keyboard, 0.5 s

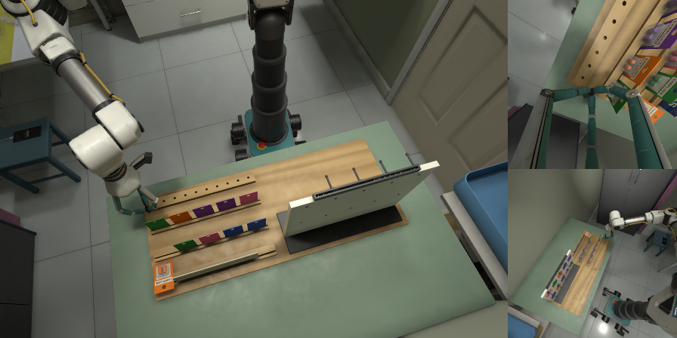R -338 817 286, 2 100 -8, 28 -9 -96, 8, tips 0 -11 198, 9 4 199, -10 4 199. Base. Camera 889, -3 90 44, 100 4 0

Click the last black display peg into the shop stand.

> d98 r43 w2 k18 l5 x8 thumb 0 3 -1 index -4 -1 -2 middle 3 -1 -1
